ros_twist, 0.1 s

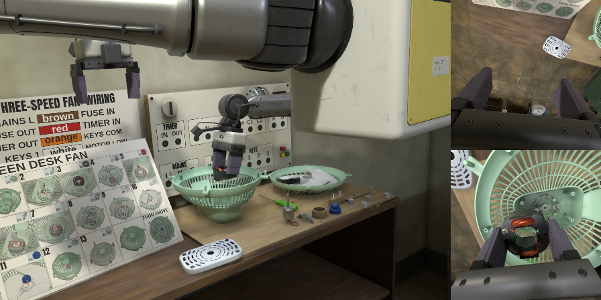R 505 -42 167, 2 22 -97, 100 -8 0, 62. L 416 306 402, 0 0 -100, 0 -100 0, 94. Base. Camera -314 591 431, 77 -60 -20, -62 -78 -6

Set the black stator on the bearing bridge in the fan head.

right_twist: {linear: {x: 0.105, y: -0.010, z: -0.095}, angular: {x: 0.00, y: 0.00, z: 0.00}}
right_gripper: {position: 0.054}
left_twist: {linear: {x: 0.000, y: 0.000, z: 0.000}, angular: {x: 0.00, y: 0.00, z: 0.00}}
left_gripper: {position: 0.094}
cmd_vel: {linear: {x: 0.000, y: 0.000}, angular: {z: 0.00}}
